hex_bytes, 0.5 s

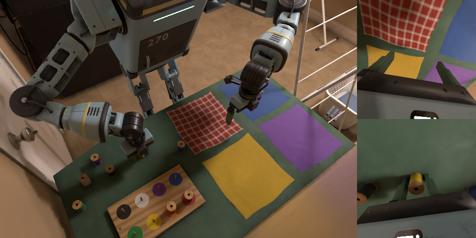R -148 833 420, 0 100 0, 80 -1 60, 43. L 240 722 537, 0 100 0, 82 0 57, 110. Base. Camera 1645, 0 81 58, 100 0 0

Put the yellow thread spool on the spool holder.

800800800809801802AD8800800800800800800000800800800
